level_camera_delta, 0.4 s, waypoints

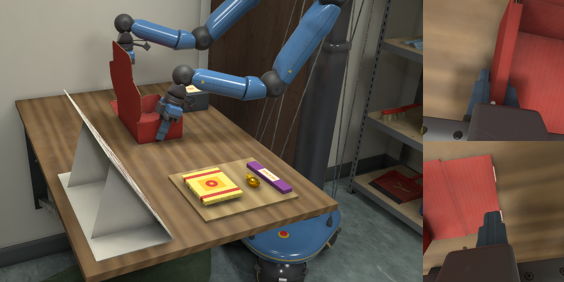R -314 645 1825, 0 100 -1, -45 1 89, 0. L -145 715 1466, -35 92 -17, -44 0 90, 13. Base. Camera 738, 2 44 90, 100 -5 0

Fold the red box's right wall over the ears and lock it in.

R489559518501500500501 L502513499500499499490 B500500500
